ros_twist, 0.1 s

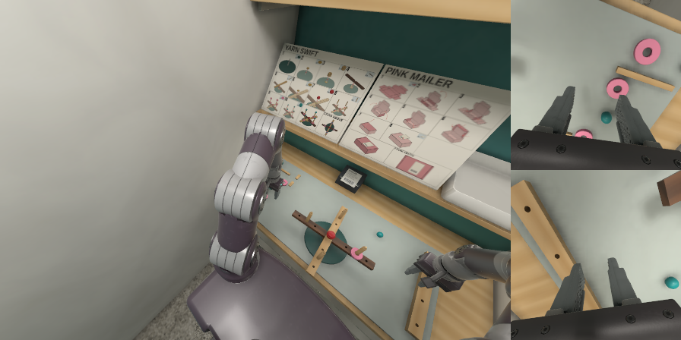R 483 -279 100, 0 0 -100, 21 98 0, 34. L 394 332 99, 2 -1 -100, -17 99 -1, 57. Base. Camera -1 55 813, 47 46 -75, 70 -72 0

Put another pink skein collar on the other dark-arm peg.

right_twist: {linear: {x: 0.000, y: 0.004, z: 0.001}, angular: {x: 0.00, y: 0.00, z: 0.00}}
right_gripper: {position: 0.034}
left_twist: {linear: {x: 0.013, y: 0.122, z: -0.093}, angular: {x: 0.01, y: 0.06, z: 0.07}}
left_gripper: {position: 0.057}
cmd_vel: {linear: {x: 0.000, y: 0.000}, angular: {z: 0.00}}
